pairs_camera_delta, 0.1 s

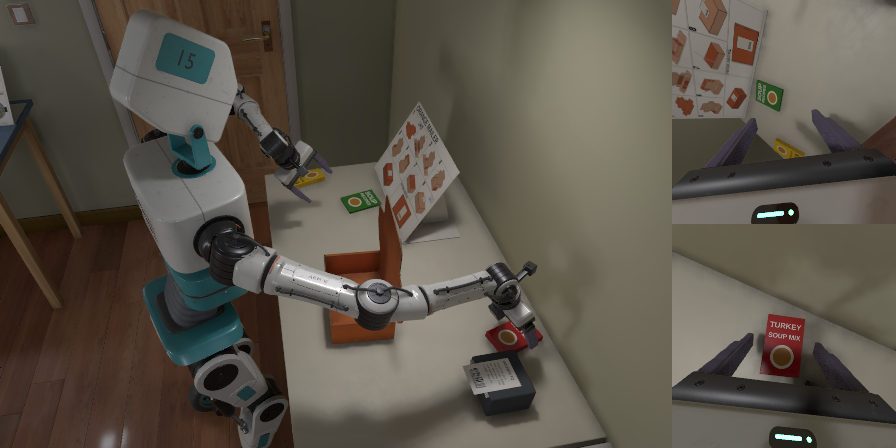R 468 264 1333, 40 54 74, 43 60 -67, 112. L -58 -124 1609, 43 35 83, -59 81 -4, 102. Base. Camera 1156, -2 -74 -67

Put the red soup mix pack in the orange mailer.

R: position x=+1 y=+17 z=+15 rotation rx=+0.0 ry=-0.2 rz=-0.3 | L: position x=+0 y=+0 z=+0 | base forward=+0 left=+0 turn_left=+0.0
